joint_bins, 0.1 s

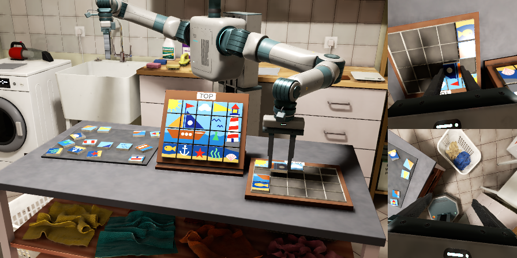R joints 115 53 -95 115 -70 97 -96, 509 -278 301, 0 0 -100, -35 -94 0, 128. L joints 112 110 -113 95 83 -88 33, 288 765 59, 0 0 -100, 73 -68 0, 51. Torso joints 673. Base. Camera 1128 1608 610, -48 -81 -35, -86 51 0

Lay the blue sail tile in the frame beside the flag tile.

128 128 128 128 128 128 128 255 128 128 126 128 128 130 130 90 128 128 128 128
